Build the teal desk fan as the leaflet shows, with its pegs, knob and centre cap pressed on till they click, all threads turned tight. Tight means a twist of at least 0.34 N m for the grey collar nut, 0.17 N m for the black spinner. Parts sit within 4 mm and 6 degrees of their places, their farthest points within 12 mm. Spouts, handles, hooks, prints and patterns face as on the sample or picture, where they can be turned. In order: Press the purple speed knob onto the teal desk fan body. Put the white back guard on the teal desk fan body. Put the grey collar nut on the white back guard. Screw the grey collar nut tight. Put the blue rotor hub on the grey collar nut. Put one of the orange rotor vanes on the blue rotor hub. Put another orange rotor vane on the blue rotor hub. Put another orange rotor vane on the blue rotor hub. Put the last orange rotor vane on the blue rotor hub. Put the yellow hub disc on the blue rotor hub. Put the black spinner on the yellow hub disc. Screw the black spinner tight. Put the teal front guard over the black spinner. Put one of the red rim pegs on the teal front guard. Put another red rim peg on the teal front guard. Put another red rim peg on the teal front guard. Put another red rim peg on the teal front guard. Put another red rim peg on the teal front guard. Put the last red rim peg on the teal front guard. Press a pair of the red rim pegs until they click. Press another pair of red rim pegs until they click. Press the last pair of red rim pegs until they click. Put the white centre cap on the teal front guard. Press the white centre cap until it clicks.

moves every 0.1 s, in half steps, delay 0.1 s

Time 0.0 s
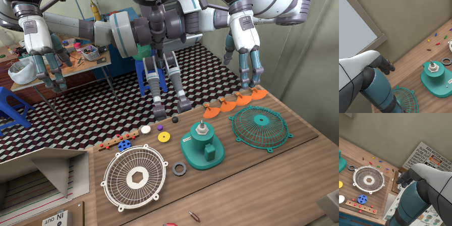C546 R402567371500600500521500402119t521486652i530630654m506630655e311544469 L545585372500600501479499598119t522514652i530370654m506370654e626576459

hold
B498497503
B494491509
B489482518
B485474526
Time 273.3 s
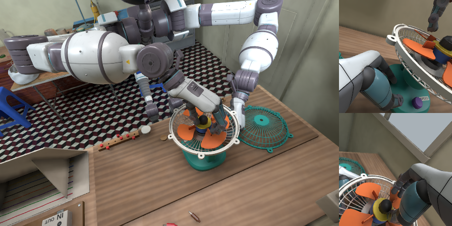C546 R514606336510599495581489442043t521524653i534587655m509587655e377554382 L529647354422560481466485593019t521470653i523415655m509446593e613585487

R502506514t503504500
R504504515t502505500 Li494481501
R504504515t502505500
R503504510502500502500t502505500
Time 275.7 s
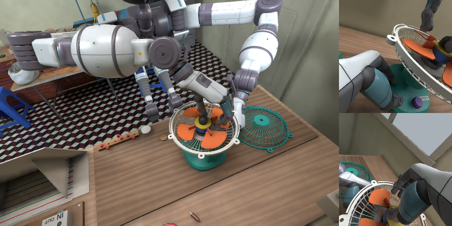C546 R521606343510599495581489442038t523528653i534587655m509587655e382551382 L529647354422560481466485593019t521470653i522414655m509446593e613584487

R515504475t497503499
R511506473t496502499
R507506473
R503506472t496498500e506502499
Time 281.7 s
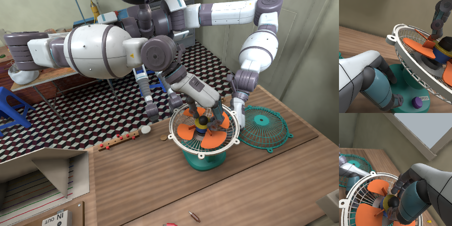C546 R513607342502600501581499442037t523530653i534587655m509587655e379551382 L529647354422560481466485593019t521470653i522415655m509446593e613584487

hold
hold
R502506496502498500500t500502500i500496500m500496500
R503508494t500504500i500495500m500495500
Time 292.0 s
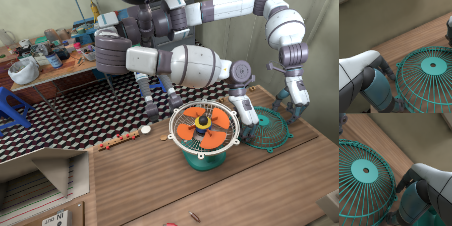C546 R552652356480598494533501406038t522518653i522598655m509554593e443564384 L606653376481598494466499594037t521482653i521402655m509446593e620581517

R510494503 L488494497
R508486503 L490488497
R506478501 L494480497
R504476500t505502500 L494476499i501503500
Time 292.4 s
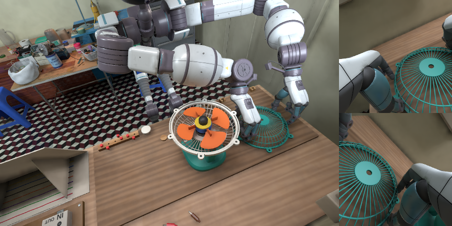C546 R553651356480598494533501406040t517516653i521598655m509554593e445564385 L605651375481598494466499594039t521482653i521399655m509446593e620580516

R504474500t506503500e499480506 L494474499t501501500i501504500
R504476500t507503500e499480506 L494476497e498488500
R504484502e502488504 Li502505500
Rt508504500 Lt501497500i501504500
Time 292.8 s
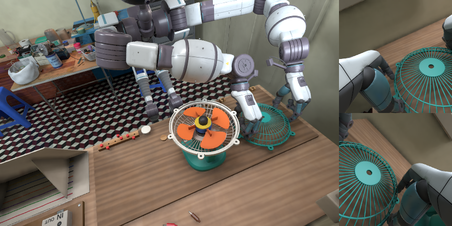C546 R554646356480598494533501406040t518516653i521598655m509554593e444561385 L605647375481598494465499594039t521482653i521399655m509446593e620579516

Rt508504500 L492500499t501492499i501508499m500500497
Rt509504500 Lt501487499i502513499m500501496
R504498500t509505500 Lt502487499i502514499
R504490500t510505500 L494492499t502493499i502511499m500500496
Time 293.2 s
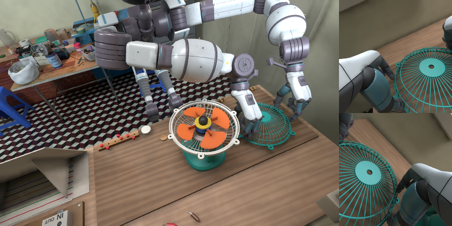C546 R553646356480598494533501406040t518516653i521598655m509554593e444560385 L605647375481598494465499594033t520477653i521401655m509446590e620578516

R504478500 L494482499t502497500i501506500m500500496
R500458498t501501500 L498460500t500507501i499496501m500499504
R500436500t495498500 L500436500t500511501i499492501
R500432500t494497500e489468507 L500430500i499493500
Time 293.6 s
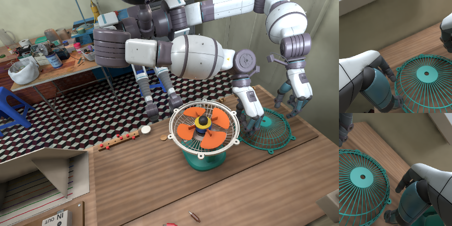C546 R554641356480598494533501406035t527520653i522598655m509554593e444559386 L604641375481598494466499594026t521474653i522408655m509447589e620578517

R498460502e495478506 L500458502t500506500
R500488500e498488504 Li500498500
hold
hold
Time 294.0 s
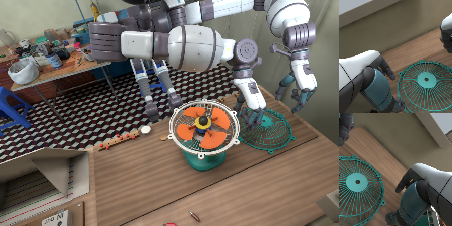C546 R554633357481598494533501406038t522518653i522598655m509554593e443554387 L604634375481598494466499594037t521482653i521402655m509446592e619576517

hold
hold
R497508510501512494500 L503508488500510496500
R494520517501524490500 L509520475501522490500
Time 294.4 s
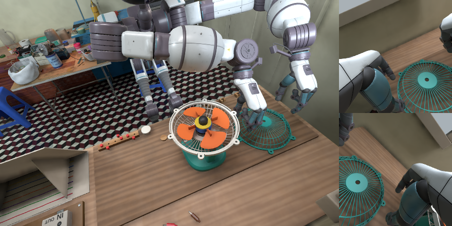C546 R554633357481598494532501405038t522518653i522598655m509554593e443554387 L604634375481598494466499594038t521482653i521402655m509446592e619576517

R491532525502532486500 L512530465502532486500
R489534525502536484500e506510499 L514532461500536484500
R489532529502536484500 L513532459500538484500
R489530531502536484500 L512530461500538484500
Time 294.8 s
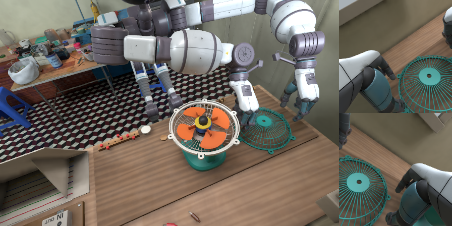C546 R553639362490599499510500401038t522518653i522598655m509554593e443557386 L607640368489599498488501599038t521482653i521402655m509446592e619577510

R491534529502534486500 L512532463502534486500
R491538523501532488500 L511536469501530488500e491510457
R496538516501520492500 L508536479499520492500
R497534510500510496500 L503534488498510496500
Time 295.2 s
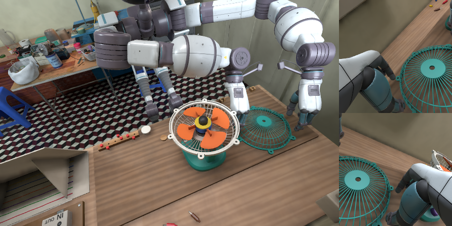C546 R551646367500600500487500401038t522518653i522598655m509554593e444560385 L609647361498600500511500599038t521482653i521402655m509446592e617580500

R498532504 L502532498
R500526502 L500526500
R500518500 L500518500500500498500
Re504496502
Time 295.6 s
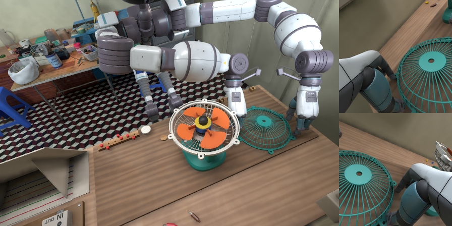C546 R551652368500600501485501401038t522518653i522598655m509554593e445564385 L610652361499600500514500599038t521482653i521402655m509446592e616582498

hold
hold
hold
hold
R506502499 L494502501e502510500
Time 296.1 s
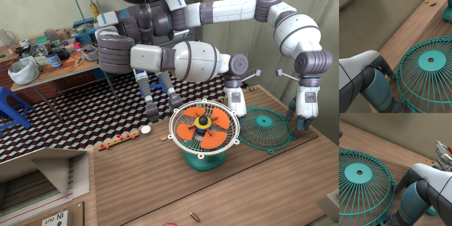C546 R551652368500600501485501401038t522518653i522598655m509554593e445564385 L610653361500600500514500599038t521482653i521402655m509446592e616582498

R512502497 L488502503e502506502
R516502498 L484502502
R519500496 L486500500
R514494498 L488494501
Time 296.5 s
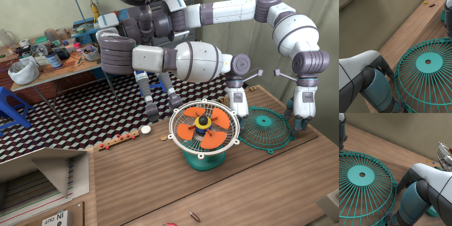C546 R553652368500600501485501401038t521517653i521599655m509554593e447565385 L607653361500600500514500599038t521482653i521402655m509446592e617583498

R510484499 L490486501
R506474499i501499500 L492476501
R504470500500500498500t505501501 L492470501t502501500i501502500
R504470500t506502501 L492470501500502502500t503501501
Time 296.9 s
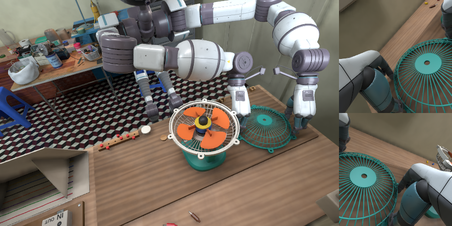C546 R554650367500600501485501401039t518517653i521599655m509554593e448564386 L607650361501600500513500599039t519482653i521400655m509446592e617582499

R506472501 L492474501i502503500
R506482499t507502500 L492484499t504500500
Rt508502500i501499500 L492492499t504500500i502504500
hold
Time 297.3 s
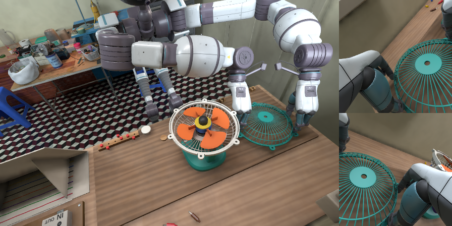C546 R554645367500600501485501401039t518517653i521599655m509554593e447562386 L607646361500600500513500599039t520482653i521400655m509446592e617581499

Rt509503500 Lt505500500
Rt510503500
R506492501i502498500 L492494501i502505499
R506484499t511503500e502488504 L492486501t505500500
R506472499t511504500e499480506 L492474501
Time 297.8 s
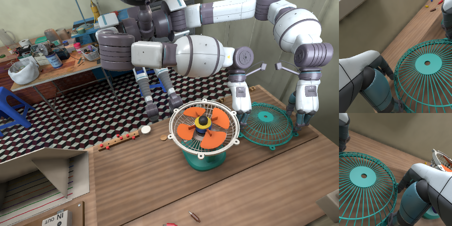C546 R554645367500600501485501401039t519516653i521598655m509554593e447562386 L607645361500600500513500599039t520483653i521401654m509446592e617581499

R508458499e499474508 L492458501i502505500
R508442501t511505500 L492444501t506499500
R506428501 L490430501e496472502
R506422501t512505500 L490424501i503506500e496472500
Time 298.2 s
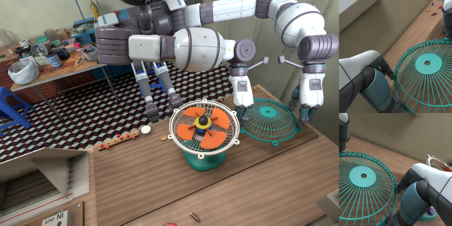C546 R554637367500600501486501401039t519516653i521598655m509554593e446558387 L607637361500600500513500599039t521483653i521401654m509446592e616578500

R506418499 L490420501e494468495
R506420499t512506500 L490422501
R508418499i501499500e500464514 L490420499t506498501
R506418499t512506500e500460516 L490420499i503506501
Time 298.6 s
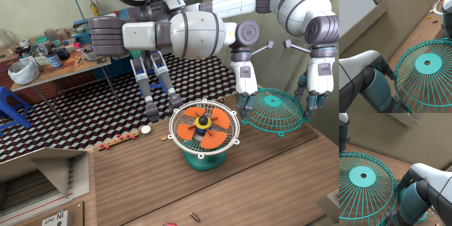C546 R554621368500600501486501401039t520516653i522598655m509554593e444551389 L607622361500600500513500599039t521483653i521401654m509446592e616573500

R508418499t513506500e498458518 L490418501
R506420499 L488422503
R506420499t513507499 L488420501t506498500i503507500
R506426499 L490428499t507498500
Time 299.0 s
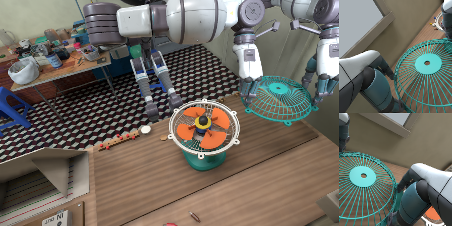C546 R554606368500600501486501401039t520517653i521598655m509554593e443543392 L607606361500600500513500599039t521483654i521401655m509446592e614567499

R506434499t514507499 L490434499
R506446499e506476515 L490448501
R506462499i501498500e507480513 L490462501i504507499
R508478499 L490478501
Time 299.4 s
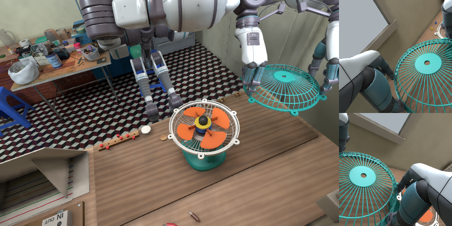C546 R554594368500600501486501401038t520517653i522599655m509554593e442539394 L607595361500600500513500599039t521483654i521401655m509446592e613564497

Rt514507500 Lt507498499i504508499
Ri501497500
Rt515507500
L488496501
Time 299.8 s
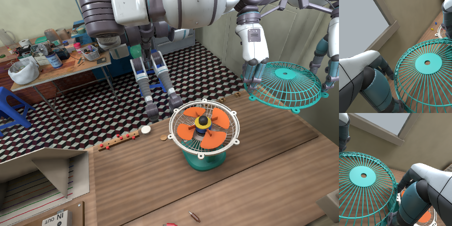C546 R554593368500600501487501401039t520517653i521599655m509554593e442537395 L607593361500600500513500599039t521483653i521401654m509446592e613563497

R504496498 Lt506497500
R498498496 L478496498
R487498493500504498500 L468498495
R471500489500506498500 L451498487500504500500t506496501e493490487
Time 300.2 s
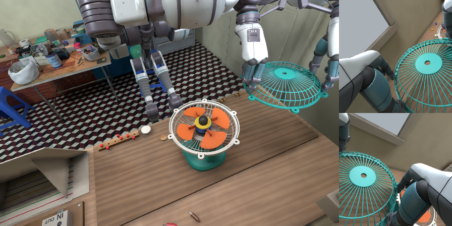C546 R553592367500600501487501401039t520517653i521598655m509554593e442537394 L606593361500600500513500599039t521483653i521401654m509446592e613563497

R454498483t514508500 L436498481500506500500t507496501i503508500e490484483
R440498479500506498500 L418496475e487482474
R430496476500508498500t514509499 L410496474502506502500e485486470
R426498476 L407496472502506502500t507496500e484488466
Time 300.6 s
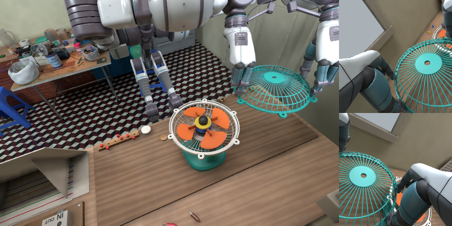C546 R542593364500600501484501401038t521517653i521598655m509554593e433537392 L595593357501600500515500599039t521483653i521401655m509446592e611560493

R426500476500508498500 L407498472500508502500e482486462
R426498474 L407498470e480486460
R426498474500508498500 L407498472500506502500i503509500e478484459
R426498476 L406498474500506502500e478488459
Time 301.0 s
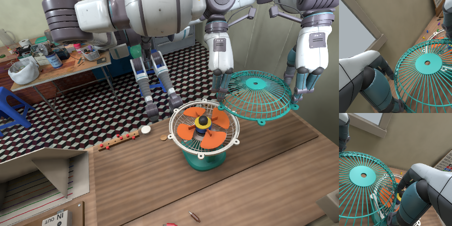C546 R527593360501600501482501402038t521518653i521599655m509554593e418536388 L580593351501600500518500598038t521482653i521401655m509446592e607558486

R426496476500508500500e434498497 L405498471500508502500e476484459
R426496476500508500500e434498499 L407498472i503510499
R428496474500508498500e434500499 L407498472500506502500
R426500474500508498500t513508499i501497500e430506498 L406498474500506500500
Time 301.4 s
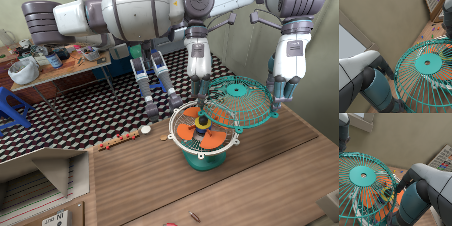C546 R513593356501600501479501402038t521518653i521599655m509554593e403536387 L566593345500600500520500598038t521482653i521401655m509446592e603555478

R426498474e434506501 L404498473500506500500t507496499
R426500474500508500500e437506503 L406500474500506502500
R430502476t513509500e435510503 L410502474500506502500
R444516480500506498500e450514500 L424516480500506502500
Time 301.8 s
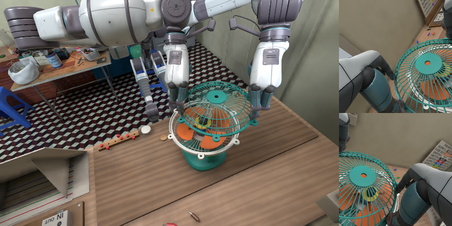C546 R495593351501600501476501403038t521517653i522598655m509554593e389538387 L548593339501600500523500597039t521483653i521402655m509446592e597552470

R461532486500506498500 L441532485t506495500
R483544490 L462548494
R500550496 L480554500
R508542497 L488546503t506495500
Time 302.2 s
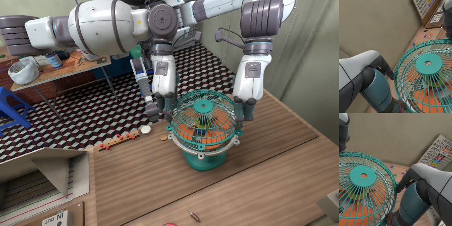C546 R487600349501600501475502403038t520518653i522598655m509554593e379541387 L539599336501600500524500597038t521483653i521402655m509446592e593552464

R508528499 L490530503t505495500
R504512498 L487514505
R504504498
Ri501496500
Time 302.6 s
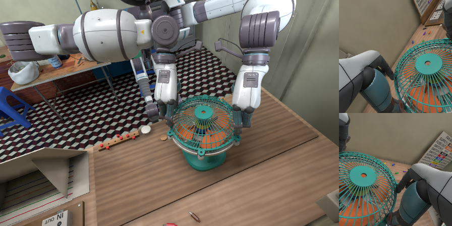C546 R487606349501600501475501403038t520518653i521598655m509554593e379545385 L540605336501600500524500597038t521483653i521402655m509446592e595556464

Rt513508499
Lt505494501
R506500497i500496500 L488502503502504502500
R506504497502504500500e512492501 L488508503
R506508497e512496499 L488512501
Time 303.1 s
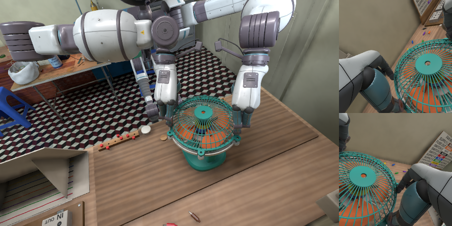C546 R487606349501600501475501403038t520517653i521598655m509554593e379545385 L540605336501600501525499597038t521482654i521401655m509446592e594556464

R508508497i501497500 L490514503502502504500t505495500
R508510497500502500500t512509499 L490514503
R506512497 L490514503
R506510497 L490510503t505496500
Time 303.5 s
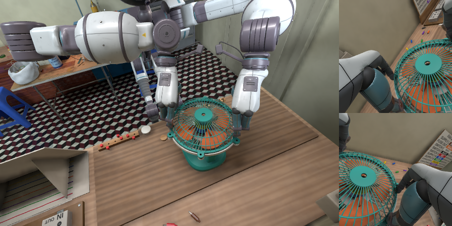C546 R487608349500600502474502403038t520518653i521598655m509554593e380545385 L540608336500600501525499597037t520481654i521402655m509446592e595557463

Lt505496499
Li503510500
L490504503
Lt505496500
R504498498t512509499i502497500
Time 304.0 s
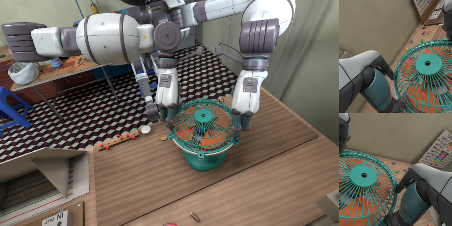C546 R487609349500600502474502403038t520518653i521598655m509554593e381545385 L539609335499600501525500597037t520482653i521402655m509446592e595558463

R498498500 L498504502t505497500e498492502
R492498501 L506502499e498498498
R486496502 L512500497i503509499e500500500
R479488504 L519492496
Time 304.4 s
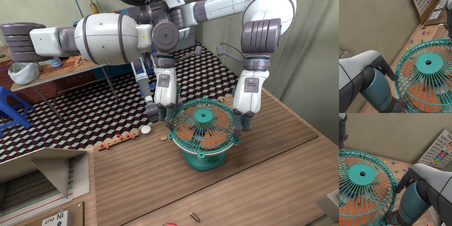C546 R486609350500600502474502403033t525521653i523596655m509554593e379545385 L540609335499600501525500597035t523481653i523405655m509446592e595557464

R473464505t505504500i499502500 L527468493i501503499
R469442509t501501500e470476519 L531442491t498502500i499496500
R471438509t492494501e474474519 L527438493t497503500i498492501
R477450508t490493501i499501500e478480516 L521450496t497503500i498492501
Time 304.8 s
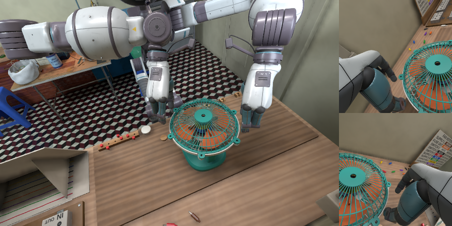C546 R481601351500600502473502404030t531525653i522597655m509554593e374543387 L546602334499600501526499597032t524480653i524408654m509446592e595557464

R488474503t492493501 L512472497t498502500i498495500
Rt496496500 L506492497i499498500
Ri500501500
hold
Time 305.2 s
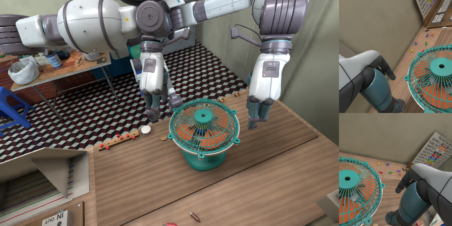C546 R479596351500600502473502404037t522518653i521598655m509554593e371541389 L548597333499600501526499597038t522482653i522402655m509446592e594555464

hold
R485508506498486502500t500504500i500496500e478524496 L503498506
R471520509497470506500t500508500i501492500e448548494 L509500513498502500500
R451534511497452508500t500511500i501489500e415564501 L518500522
